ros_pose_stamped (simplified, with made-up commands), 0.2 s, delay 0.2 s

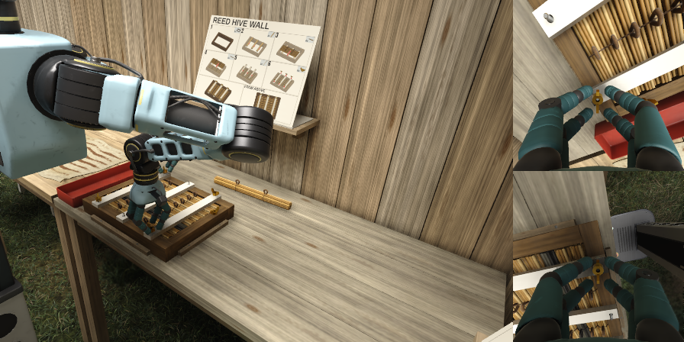R 250 -121 84, 1 0 -100, -98 20 -1, 15, tips 18 -16 131, 19 16 131, -19 16 131, -19 -16 131. L 505 123 85, -1 0 -100, -88 47 1, 15, tips 19 16 131, 19 -15 131, -19 -16 131, -19 15 131. Base. Camera -219 -768 633, 74 50 -44, 59 -81 7
right_pose: {position: {x: 0.2504, y: -0.1213, z: 0.0844}, orientation: {x: -0.631, y: 0.776, z: -0.003, w: 0.001}}
right_gripper: {position: 0.0151}
right_thumb: {thumb_x: 0.0185, thumb_y: -0.0155, thumb_z: 0.1309}
right_index: {index_x: 0.0186, index_y: 0.0158, index_z: 0.1311}
right_middle: {middle_x: -0.0186, middle_y: 0.0157, middle_z: 0.1307}
right_ring: {ring_x: -0.0186, ring_y: -0.0158, ring_z: 0.1308}
left_pose: {position: {x: 0.5053, y: 0.1226, z: 0.0846}, orientation: {x: 0.517, y: -0.856, z: -0.004, w: 0.003}}
left_gripper: {position: 0.0149}
left_thumb: {thumb_x: 0.0186, thumb_y: 0.0156, thumb_z: 0.1309}
left_index: {index_x: 0.0186, index_y: -0.0155, index_z: 0.1311}
left_middle: {middle_x: -0.0186, middle_y: -0.0157, middle_z: 0.1308}
left_ring: {ring_x: -0.0186, ring_y: 0.0155, ring_z: 0.1308}
base: {forward: 0.0000, left: 0.0000, turn_left: 0.000}

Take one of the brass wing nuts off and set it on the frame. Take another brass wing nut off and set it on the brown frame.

right_pose: {position: {x: 0.2496, y: -0.1214, z: 0.0809}, orientation: {x: -0.632, y: 0.775, z: -0.002, w: 0.001}}
right_thumb: {thumb_x: 0.0184, thumb_y: -0.0153, thumb_z: 0.1305}
right_index: {index_x: 0.0186, index_y: 0.0156, index_z: 0.1309}
right_middle: {middle_x: -0.0186, middle_y: 0.0156, middle_z: 0.1304}
right_ring: {ring_x: -0.0186, ring_y: -0.0166, ring_z: 0.1306}
left_pose: {position: {x: 0.5053, y: 0.1222, z: 0.0813}, orientation: {x: 0.517, y: -0.856, z: -0.002, w: 0.001}}
left_gripper: {position: 0.0153}
left_thumb: {thumb_x: 0.0186, thumb_y: 0.0153, thumb_z: 0.1309}
left_index: {index_x: 0.0186, index_y: -0.0160, index_z: 0.1306}
left_middle: {middle_x: -0.0186, middle_y: -0.0159, middle_z: 0.1309}
base: {forward: 0.0001, left: 0.0001, turn_left: 0.000}
